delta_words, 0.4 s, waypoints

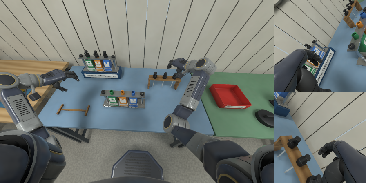R 246 457 518, 1 94 33, -47 -29 83, 68, tips 15 5 124, 24 88 126, 7 88 125, -10 40 66, -21 39 59. L -388 436 385, 9 94 33, -65 31 -69, 70, tips 15 -4 124, 24 -89 126, 6 -89 125, -10 -40 66, -21 -39 60. Base. Camera 662, 0 80 60, 100 0 0

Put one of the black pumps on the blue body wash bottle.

R right 39 down 10 away 23 tipnear 10 ccw 13 tipright 3 open 1t500500500i500500500m500499500r500500500l500500499 L right 1 open 1t500500500i500500500m500500500r500500500l501500499 B500500500
